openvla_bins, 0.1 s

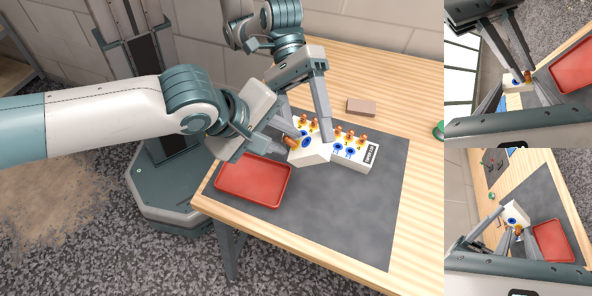R 124 -15 564, 65 17 74, -58 75 33, 32. L 166 -13 563, 18 98 -11, -49 19 85, 80. Camera 1451, -7 -59 -80

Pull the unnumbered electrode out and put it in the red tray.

128 128 128 128 128 128 63 128 128 128 128 128 128 139
